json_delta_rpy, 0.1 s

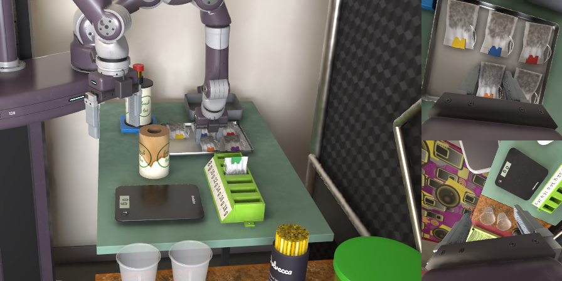R 344 48 281, 0 0 -100, 0 100 0, 94. L 120 552 25, -36 23 -90, 52 85 1, 54. Base. Camera 1303 -617 793, -64 64 -42, 69 72 5

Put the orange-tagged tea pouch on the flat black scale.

{"left": {"position": {"x": 1.0, "y": -1.9, "z": 9.0}, "rotation": {"roll": -0.1, "pitch": -0.1, "yaw": 1.0}}}
